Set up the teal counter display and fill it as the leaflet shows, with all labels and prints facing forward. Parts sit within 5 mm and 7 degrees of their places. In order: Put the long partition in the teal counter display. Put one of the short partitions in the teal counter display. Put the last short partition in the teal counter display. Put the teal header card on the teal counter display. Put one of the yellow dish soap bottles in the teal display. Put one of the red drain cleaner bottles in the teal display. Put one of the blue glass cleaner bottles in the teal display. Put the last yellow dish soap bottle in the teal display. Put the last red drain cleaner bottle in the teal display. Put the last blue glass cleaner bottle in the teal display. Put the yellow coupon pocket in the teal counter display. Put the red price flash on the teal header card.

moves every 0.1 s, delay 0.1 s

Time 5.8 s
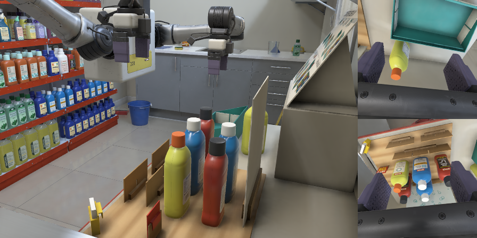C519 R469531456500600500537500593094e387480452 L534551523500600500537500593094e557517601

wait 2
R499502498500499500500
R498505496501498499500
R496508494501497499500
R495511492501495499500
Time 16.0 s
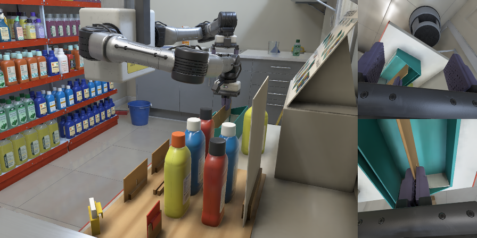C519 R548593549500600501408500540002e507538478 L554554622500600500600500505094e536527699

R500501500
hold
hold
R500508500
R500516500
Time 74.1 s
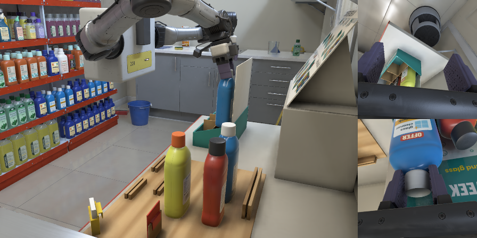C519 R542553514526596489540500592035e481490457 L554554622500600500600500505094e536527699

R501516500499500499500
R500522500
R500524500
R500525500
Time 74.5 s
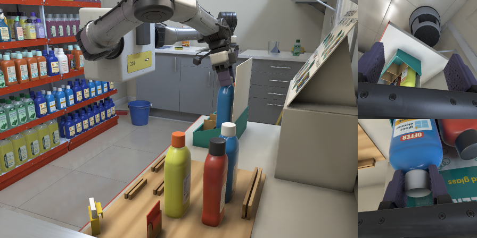C519 R543563514527595488540500592035e483495457 L554554622500600500600500505094e536527699

R500523500e507511501
R499518500e505507501
R500511500e503505501
R500506500e502504501
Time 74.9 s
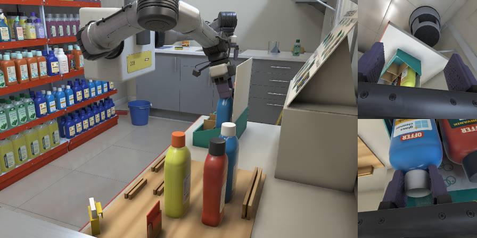C519 R543571514527595488540500592035e486499457 L554554622500600500600500505094e536527699

R500504499e501502500
R500502500e501501500
R500502500500500500517e501500501
hold
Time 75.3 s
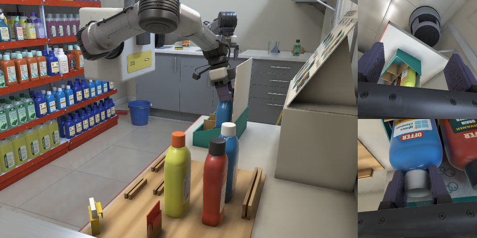C519 R543573514527595488540501592035e486500457 L554554622500600500600500505094e536527699

hold
R500500500
hold
hold
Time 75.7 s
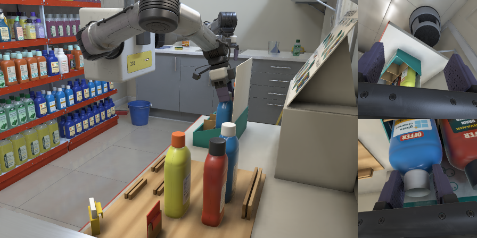C519 R543573514527595488540500592052e486499457 L554554622500600500600500505094e536527699

R500498500
R500489500
R499478499500500500508
R495470493500500501500
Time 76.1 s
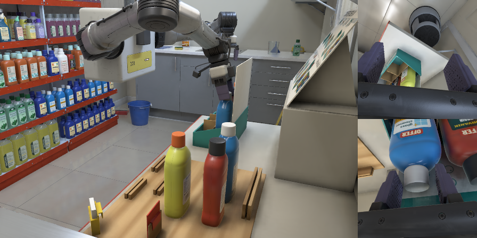C519 R543568514527595488540500592052e485497457 L554554622500600500600500505094e536527699

R490470484501500502500
R481481469501500503500
R474495455502500504500e456503470
R473501447502499504500e451508469
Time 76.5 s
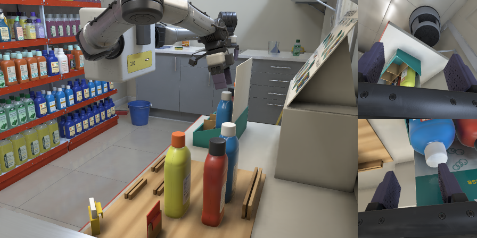C519 R535560501523597490540500592060e471495448 L554554622500600500600500505094e536527699

R476500446502499504500e451512472
R478500446501500505500e453514476
R479500445501500504500e454515480
R479501444502500504500e456515484
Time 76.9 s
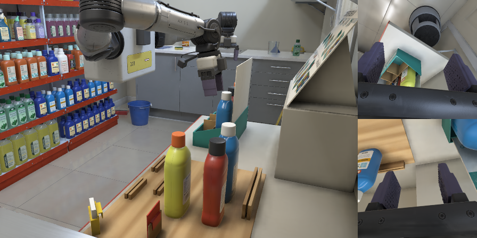C519 R525560478518598493539500592060e449501437 L554553622500600500600500505094e536527699

R479501444502500505500e460514488
R479500445501499505500e463513491
R479500445501499504500
R479500444501500504500
